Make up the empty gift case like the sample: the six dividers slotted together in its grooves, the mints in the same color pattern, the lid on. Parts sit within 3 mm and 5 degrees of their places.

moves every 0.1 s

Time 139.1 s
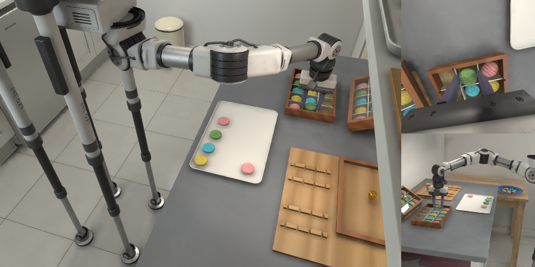C543 R595681471500600500405500532040e518608426

hold
hold
hold
hold
R497493500
R491487499500498500504
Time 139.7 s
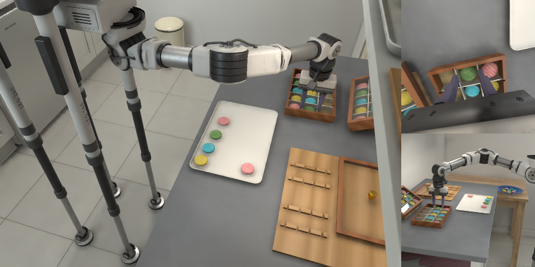C543 R594680471500600500405500532045e517607425

R476485497500493500500e484490482
R460490495500487500500e476490473
R449495493500485500500e468489467
R444497493500485500500e465487468
R442499493500485501500e465491470
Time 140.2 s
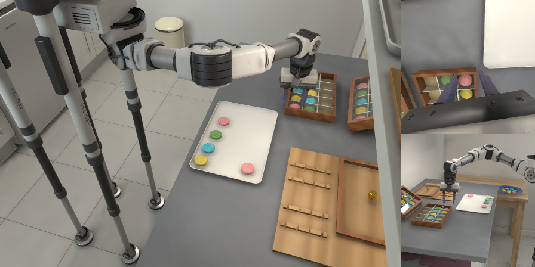C543 R575675468501600500401501513049e505601413

R442499493500483501500e463490472
R442500492500482501500e463494474
R441500492500481501500e461493476
R441500493500483501500e460494478
R442501493500484501500
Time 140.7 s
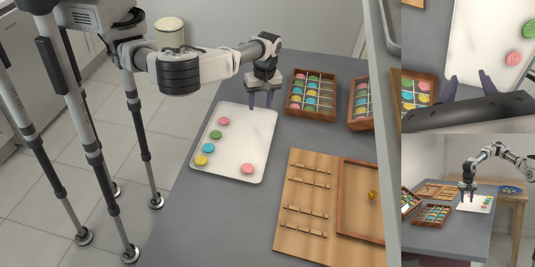C543 R546675465501600499401500483049e485597400

R442502493500485501500
R444504493500485500500
R450507494500485500500
R460510495500486501500
R476511497501491501500
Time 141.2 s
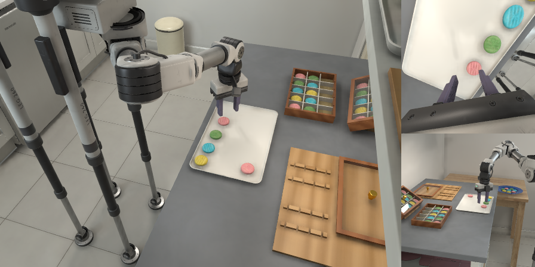C543 R520678462501600499409500459049e466596393

R489510499501496501500
R497507500
R499504500
hold
hold
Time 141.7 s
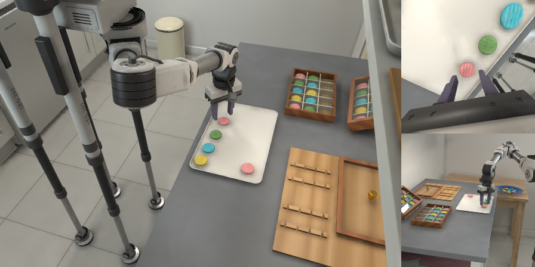C543 R517681461500600500410500455049e465598392

R501504500
R501508500
R500512501500501500500
R500513500
R500509500
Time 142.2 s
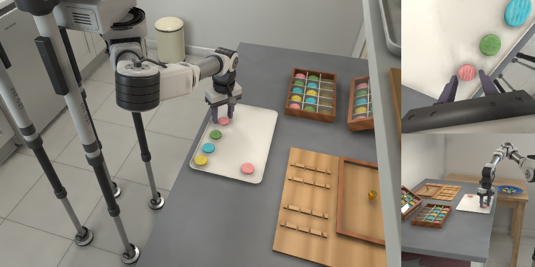C543 R518686461500600500410500456049e466600392

R500504500
hold
R500500500500500500489
R500500500
hold
hold
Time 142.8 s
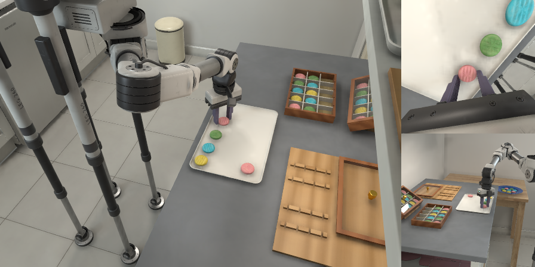C543 R518686461500600500410500456040e467600392

R500499500
R501491500
R505483500
R518478501
R533478503
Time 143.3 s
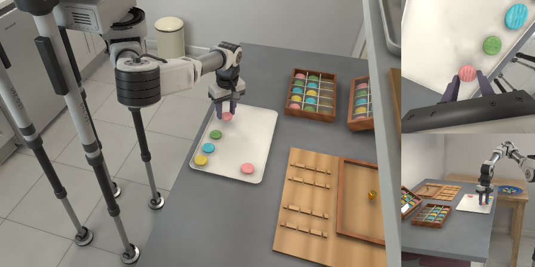C543 R522679462500600500410500456040e467598393

R548482504e532499511
R555488505e539504513
R558493505e542507516
R558496506
R558498505499499499500
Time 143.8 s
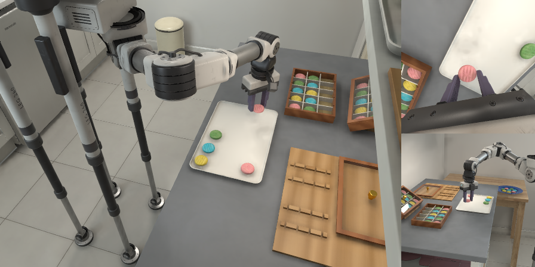C543 R546674464500600500410500456040e485599400

R559499505
R559500505
R559501506
R559501505
R559501505
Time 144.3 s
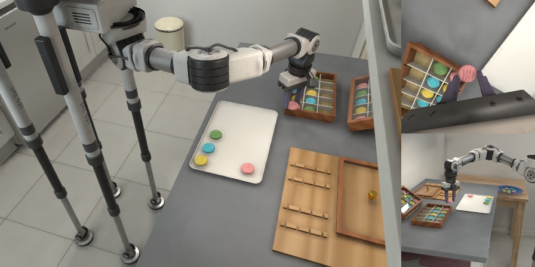C543 R579674467500600500410500455040e505603412

R558502505
R557502505
R551504504
R543505503
R528507502
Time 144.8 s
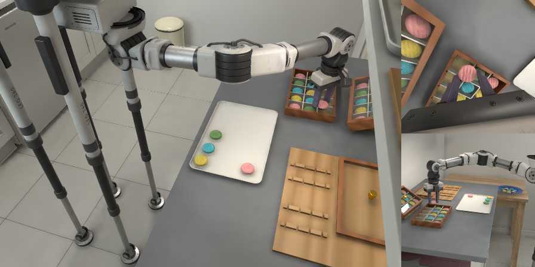C543 R603675469500600500410500455040e521610430

R514507500
R505506499
R502504499
hold
hold
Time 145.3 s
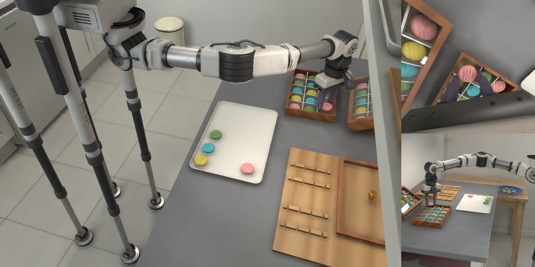C543 R606677469501600500410501455040e523612433

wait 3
R500501499
R500503499
R500507499
R500509500500500500505
R500507500
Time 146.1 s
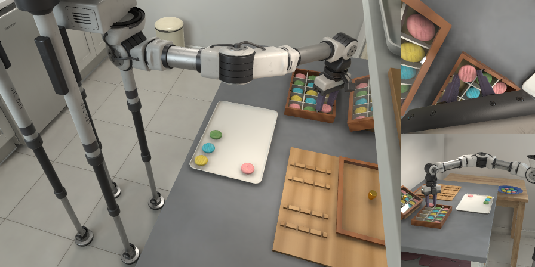C543 R606680469501600500410501456040e523613433

hold
hold
R499499500
R497493499
R492487497500498500504
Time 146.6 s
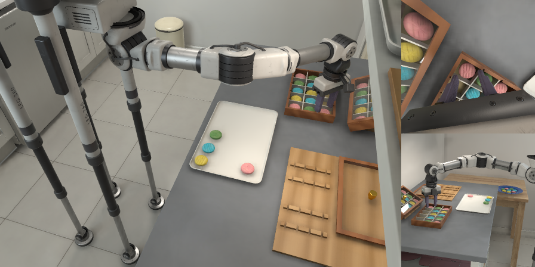C543 R605680469501600500410501455045e522613432

R478485493500495500500
R463490490500491500500
R452494487501489500500
R447497486501489501500
R444498485500488501500e461492460
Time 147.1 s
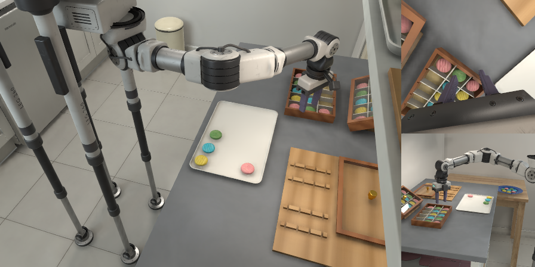C543 R587675464501600500418501443049e510607417

R444499485500487501500e460494463
R444500485500486501500
R444500484500486501500
R444500485500485501500
R445499485500485501500
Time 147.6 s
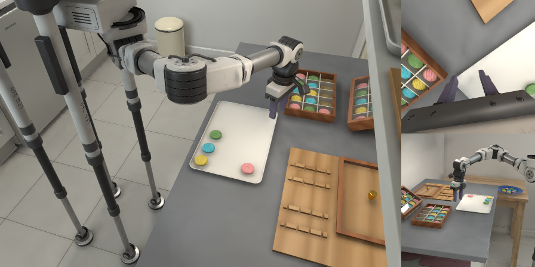C543 R560675456501600499433500426049e489603401

R445500485500485501500
R445500485501486501500
R444500485501487501500
R444501484500488500500
R445502485500488500500e443502487
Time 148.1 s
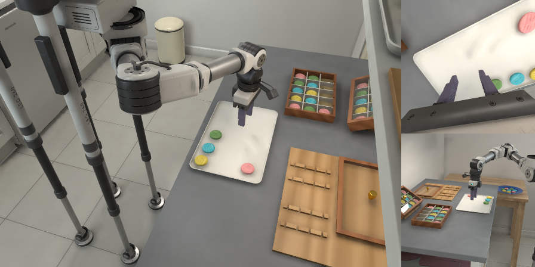C543 R532675449501600500452500412049e464601391

R447504485500488501500e444505490
R454507487500489501500
R463510490500490501500
R478512495
R490510497500497500500
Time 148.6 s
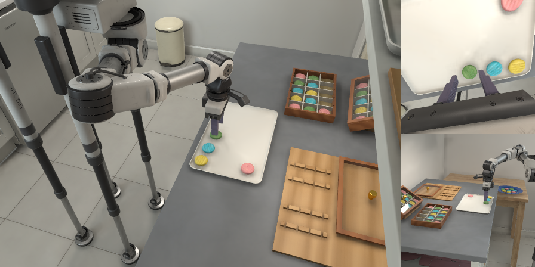C543 R511679443500600500468500405049e442604388

R498507499
R499504500
hold
hold
hold
R501504500
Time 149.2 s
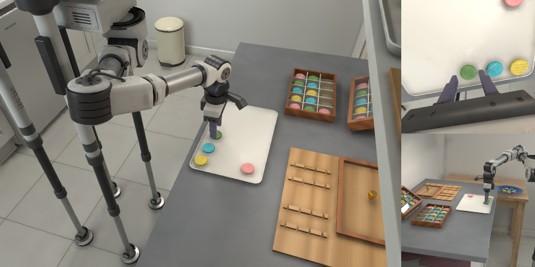C543 R511681443500600500469500405049e441605388

R501508500500501500500
R500512500
R499513500
R500509501
R500504500
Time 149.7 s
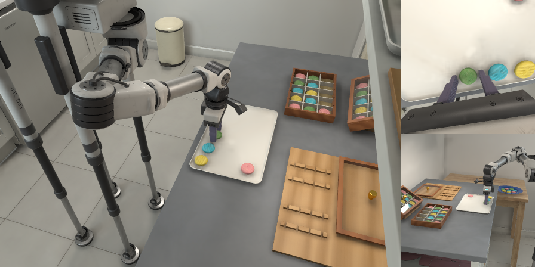C543 R511686443500600500468500405049e443607387

hold
R500500500500500500489
hold
hold
hold
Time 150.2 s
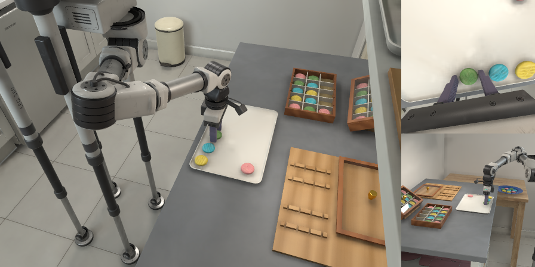C543 R511686443500600500468500405041e443607387

hold
hold
R500498500
R501491500
R504483501
R516478505
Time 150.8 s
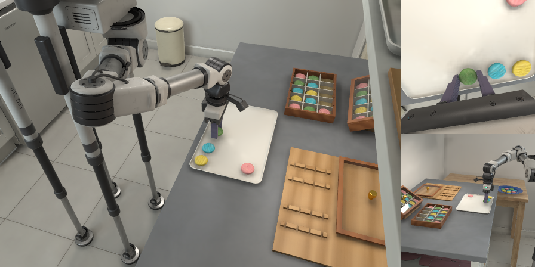C543 R512682444500600500468500405040e443605388

R530478511
R544482516
R551488519
R554493520
R554496520
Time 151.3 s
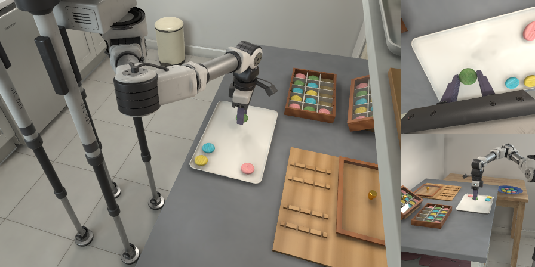C543 R535675452500600500468500405040e466602391

R555498520
R555499520
R554500520
R554501520
R554501519
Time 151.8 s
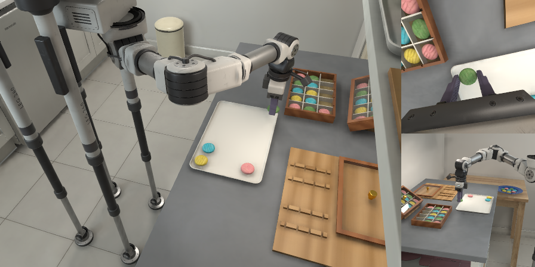C543 R562674462500600500468500405040e492604402

R555501519
R555500519
R555501520
R555501519
R555501519
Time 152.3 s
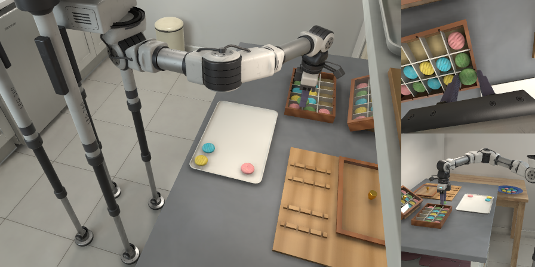C543 R590674472500600500468500405040e513608419

R553502519
R550505518499499499500
R541509514
R529513509
R516513503
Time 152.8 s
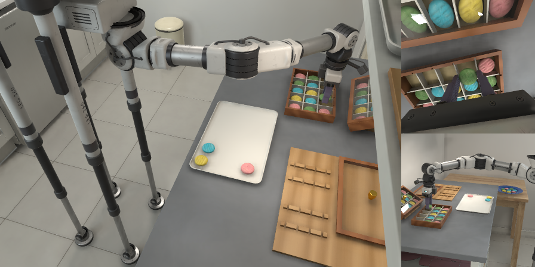C543 R610678479500600500469500405040e527614441

R506512500
R501508499
R500504499
hold
hold
R501501499
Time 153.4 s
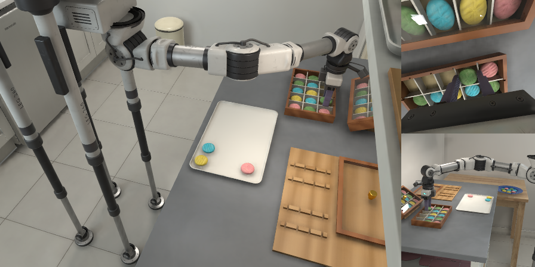C543 R611680479501600500469500405040e528616442

R502501499500500500505
hold
hold
hold
hold
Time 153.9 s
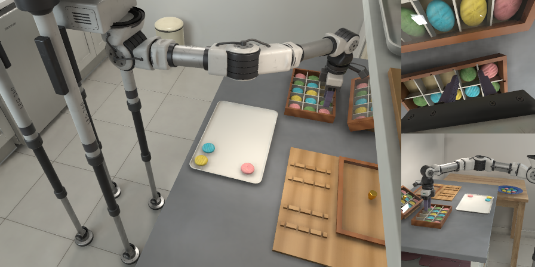C543 R611681479501600500469500405045e528616443

hold
R500499500
R498493498
R493487496500499500504
R480486490500498500500
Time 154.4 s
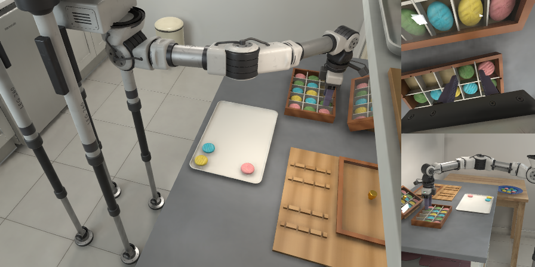C543 R609677478501600500470500405049e527615441

R466489484500496500500
R456494478501495500500
R451496477501494501500
R449499476500493501500e465494454
R449499476500493501500e463496457
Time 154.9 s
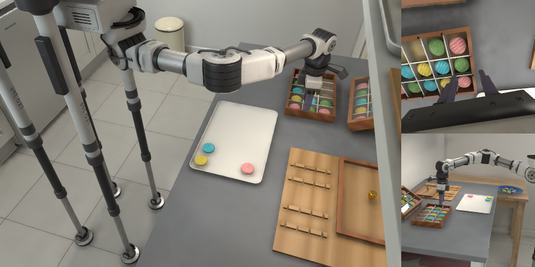C543 R589675469501600500478500403049e513609419

R449500475500493501500
R449499476500492501500
R449500476500492501500
R449500476501492501500
R449500475501492501500
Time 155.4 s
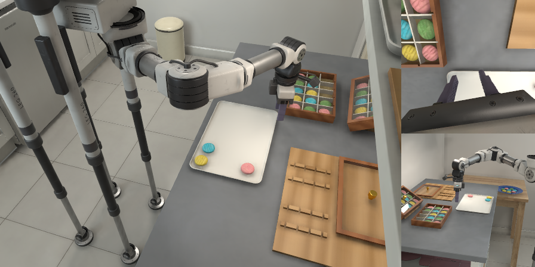C543 R564675457501600500490500400049e492607402

R449500475500492500500
R449500476500492500500
R449500476500492501500
R450499476500492501500
R450500476500493501500
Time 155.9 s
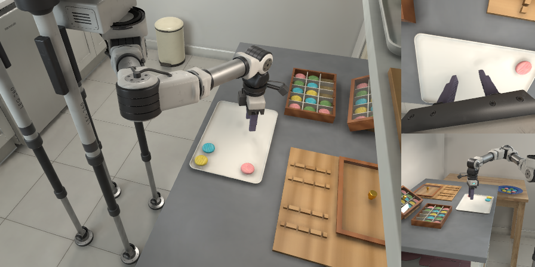C543 R536675443501600500506500400049e467605391

R450500476500493501500
R450501476500494501500
R450502476500494500500
R452504477500494500500e438507501
R458508479500494501500
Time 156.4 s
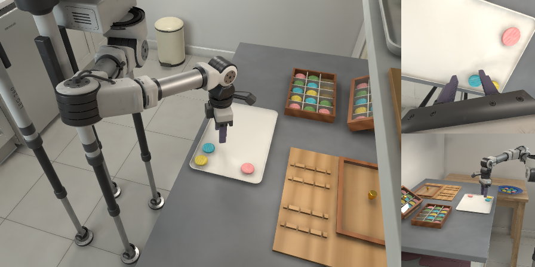C543 R512676432501600500516500401049e436606388

R467511484500495501500
R481511491
R492509496
R498506499
R499504499
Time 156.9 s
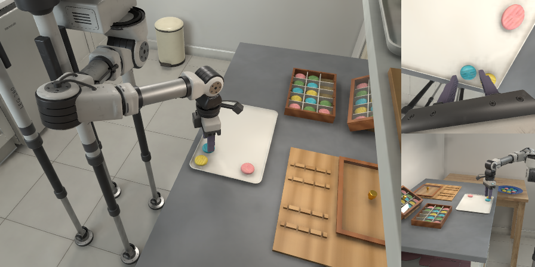C543 R504681428500600500520500402049e424609389

hold
hold
hold
R500504500
R500508500
R500512500
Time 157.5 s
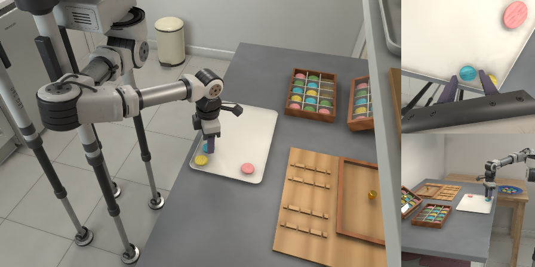C543 R504683428500600500520500402049e424609389

R500513501
R500509501
R500504501
hold
R500500500500500500489
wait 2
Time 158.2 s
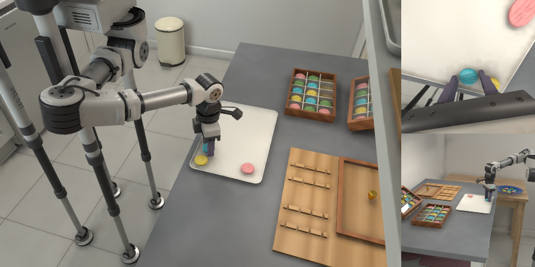C543 R504686428500600500520500402049e425611389

hold
hold
hold
R500499500
R501492500500500500497
R503484501500501500500
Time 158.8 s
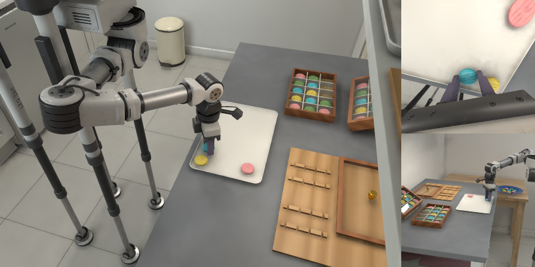C543 R504685428500600500520500402040e425611389

R514478508500503500500
R527477516500506500500
R540481523500507500500
R546487526500507500500
R549493528500507500500
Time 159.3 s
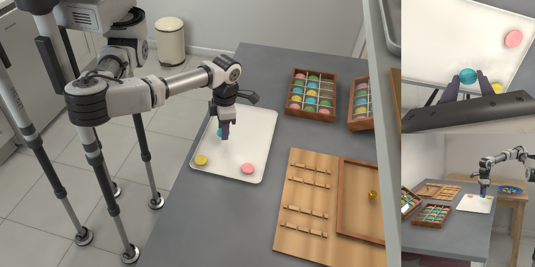C543 R519676436500600500511500401040e443605388

R549496528500506500500
R549498529500506500500
R549499529500505500500
R550500529500506499500
R550500529500506499500
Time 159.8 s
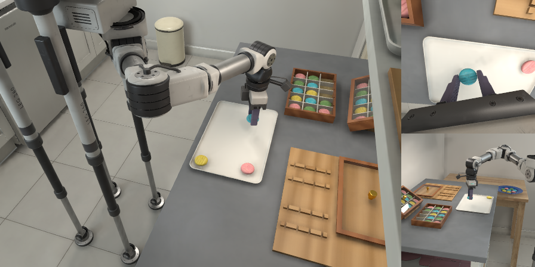C543 R543674451499600500500500400040e475604393

R550500528500507499500
R549500528500507499500
R549500528500507499500
R549501529500507500500
R550501529500507500500
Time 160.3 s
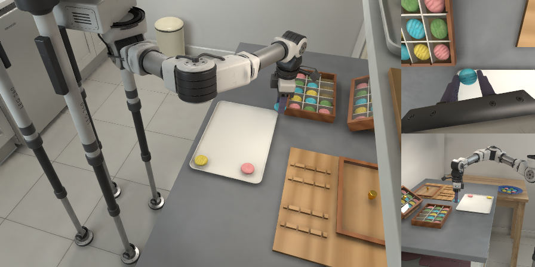C543 R568674465500600500488500401040e500606407

R550501529500507499500
R550500528500507499500
R549500527500507499500
R550500528500507499500
R549501528500506499500
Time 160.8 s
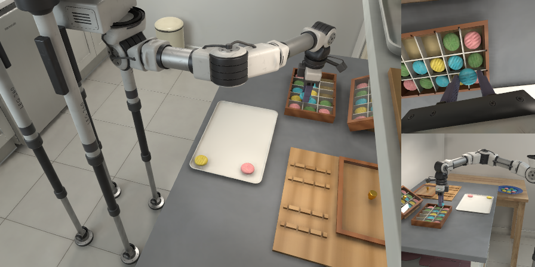C543 R593674479500600500476500403040e519609428

R549502527500506499500
R546504525500505499500
R537509520500504499500
R526513513
R514514505
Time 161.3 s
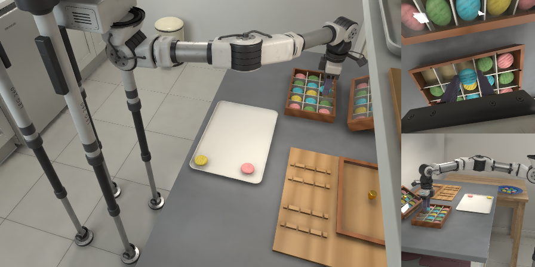C543 R613677491500600501469501405040e531616452

R505511501
R500507499
R500504499
hold
hold
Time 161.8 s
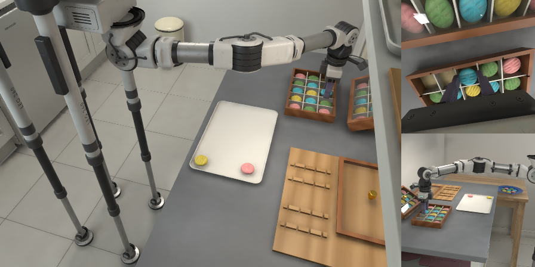C543 R614681491501600501469501405040e532618454

hold
R500500500500500500504
hold
hold
hold
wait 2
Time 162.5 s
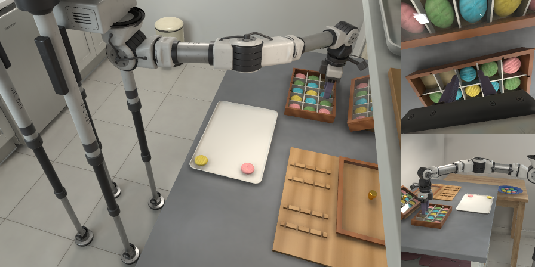C543 R614681491501600501469501405044e532618454

R498496499
R496489497
R486485491500500500505
R472488482
R460492473
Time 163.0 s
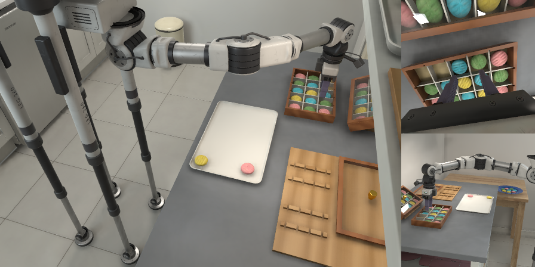C543 R607676486501600500469500405049e529614445

R453496468
R451498468
R449500467e465493448
R450499468e463493453
R450499467e460493456
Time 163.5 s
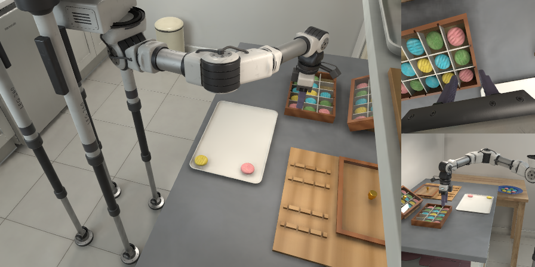C543 R583675470501600500469500405049e512608418

R450499467e458492460
R450500467e456493463
R450500467e454494466
R450500467e452495469
R450500467e450496472
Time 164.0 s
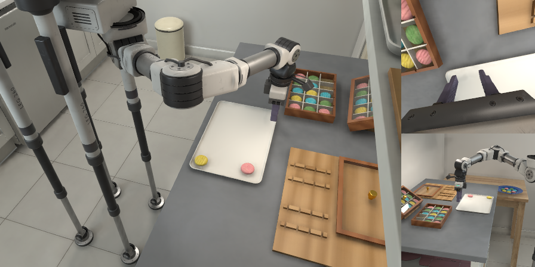C543 R558675454501600500469500405049e489605400

R451500467
R451500467
R451500467
R450500467
R451500467
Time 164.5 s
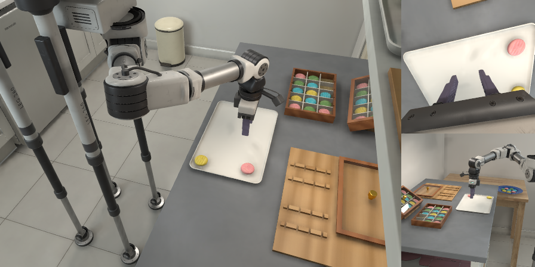C543 R533675438501600500469500405049e461603390

R451500467
R451500468
R451500468
R451502468
R455505470e439507510
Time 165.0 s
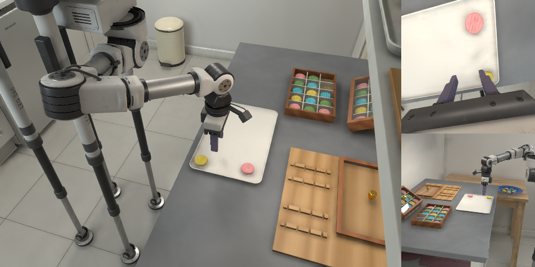C543 R508676422501600500469500405049e428603390

R461508474
R472509481
R485510490
R495508497
R499506499
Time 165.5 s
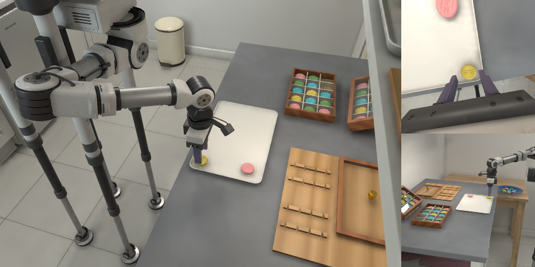C543 R499680416500600500469500405049e412606394

hold
hold
R500500500
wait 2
R500504500500501500500
R500508500
R500512501
